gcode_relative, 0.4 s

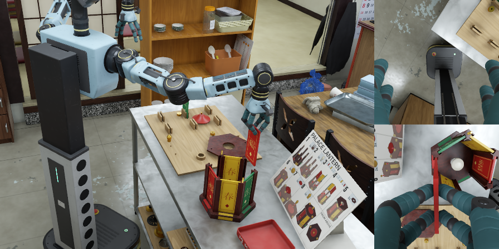R 170 -769 349, 0 0 -100, -82 57 0, 0, tips 19 -8 130, 19 7 131, -19 8 129, -19 -8 129. L 441 92 442, 0 0 -100, 0 -100 0, 112, tips 19 66 131, 19 -66 131, -19 -66 131, -19 66 131. Base. Camera -1047 -1258 1126, 72 47 -52, 57 -82 5

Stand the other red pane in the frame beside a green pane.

T1 G91 G1 X0.5 Y0.0 Z-48.9 A0.0 B0.3 C0.0 S0.0
